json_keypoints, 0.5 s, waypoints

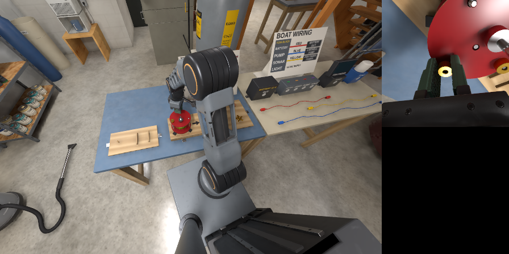R 480 27 953, 0 0 -100, -81 59 0, 20. Base. Head -22 58. Camera 3 140 1536, 49 -20 -85, -37 -93 0
{"arm": {"points": [480.2, 26.8, 1073.3, 496.3, 15.0, 953.4, 464.4, 38.4, 953.3]}, "base": [0.0, 0.0, 0.000], "head": [-0.383, 1.013]}

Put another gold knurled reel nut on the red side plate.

{"arm": {"points": [481.4, 27.8, 1072.2, 479.0, 17.7, 952.3, 484.1, 37.1, 952.2]}}
